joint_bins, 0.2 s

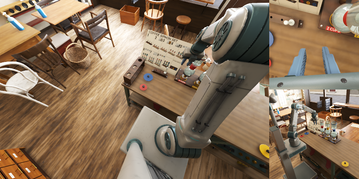R joints -29 24 -22 103 13 47 -17, 567 108 1022, 13 4 -99, 32 -95 1, 30. Torso joints 529. Base. Camera -23 183 1520, 39 23 -89, 52 -86 0

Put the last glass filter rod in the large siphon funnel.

118 142 132 122 131 116 147 69 128 128 128 128
